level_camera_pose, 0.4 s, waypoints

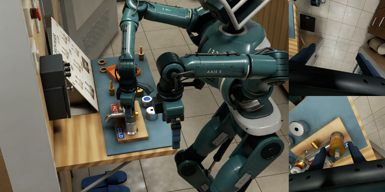R -99 1150 1449, 0 100 0, -14 0 -99, 58. L 39 868 1015, 0 100 0, 19 0 -98, 110. Base. Camera 1263, -2 59 81, 100 4 0
R475788612500600500486500401058 L510717504500600500519500402110 B500500500

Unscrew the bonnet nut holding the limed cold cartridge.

R475791612500600500486500401058
